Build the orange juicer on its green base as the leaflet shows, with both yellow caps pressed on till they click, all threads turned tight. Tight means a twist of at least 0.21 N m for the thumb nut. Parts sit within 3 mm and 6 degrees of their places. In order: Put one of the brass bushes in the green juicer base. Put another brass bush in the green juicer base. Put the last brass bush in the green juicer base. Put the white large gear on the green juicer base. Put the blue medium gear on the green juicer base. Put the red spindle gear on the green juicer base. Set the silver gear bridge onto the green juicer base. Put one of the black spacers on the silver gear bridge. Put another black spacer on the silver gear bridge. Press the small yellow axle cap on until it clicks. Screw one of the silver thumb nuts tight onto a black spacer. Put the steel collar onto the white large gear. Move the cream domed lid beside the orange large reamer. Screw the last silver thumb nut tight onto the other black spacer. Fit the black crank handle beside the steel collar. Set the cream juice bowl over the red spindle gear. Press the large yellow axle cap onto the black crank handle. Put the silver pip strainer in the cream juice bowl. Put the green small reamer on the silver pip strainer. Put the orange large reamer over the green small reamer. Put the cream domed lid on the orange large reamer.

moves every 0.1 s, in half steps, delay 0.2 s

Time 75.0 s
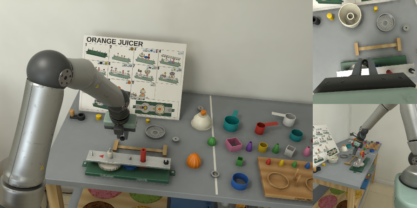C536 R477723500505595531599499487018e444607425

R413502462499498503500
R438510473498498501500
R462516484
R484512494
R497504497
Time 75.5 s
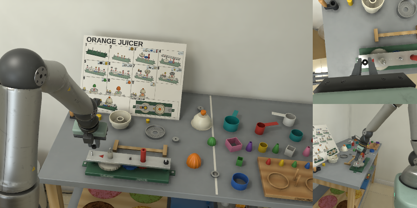C536 R454725490504595531599499490018e433601415

hold
hold
R500508500
R500516500
R500516500
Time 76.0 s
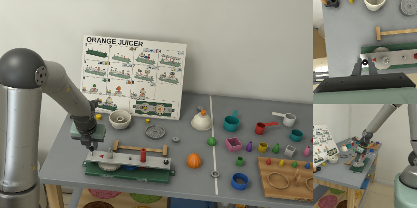C536 R453726489503595531599500490018e432601415

R500512500
R500514500
R500518500
R500518500
R500518500
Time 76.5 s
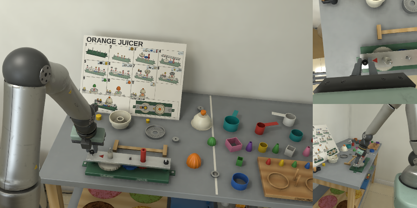C536 R453730489503595530599500490018e434602419

R500512500
hold
hold
R500502500500500500510
hold
